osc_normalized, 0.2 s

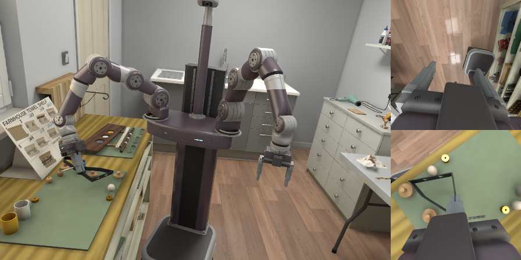R 430 -368 98, 22 48 -85, 97 -23 12, 2. L 338 414 207, 0 0 -100, 0 -100 0, 94. Base. Camera 1317 332 739, -90 -22 -37, -27 96 10

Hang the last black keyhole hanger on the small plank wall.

[-0.269, -0.114, 0.062, -0.194, -0.100, -0.313, 1.00, -0.002, 0.001, 0.001, 0.000, 0.000, 0.000, -1.00, 0.000, 0.000, 0.000]
